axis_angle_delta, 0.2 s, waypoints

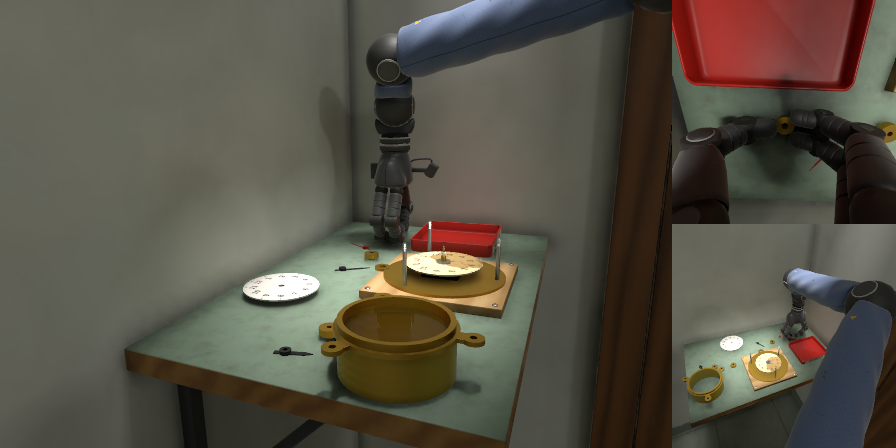R 941 -58 6, 0 0 -100, -71 70 0, 13, tips 0 -19 159, 15 16 160, -15 17 160. Base. Camera 41 374 279, 92 -31 -23, -33 -94 -3

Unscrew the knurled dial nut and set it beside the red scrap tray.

position: 0.0 0.0 0.0; rotation: 0.19 0.07 0.98 0.3; gripper: 0.0; thumb: 0.0 0.5 -0.2; index: 0.0 -0.5 -0.2; middle: 0.0 -0.5 -0.3
base: 0.0 0.0 0.0
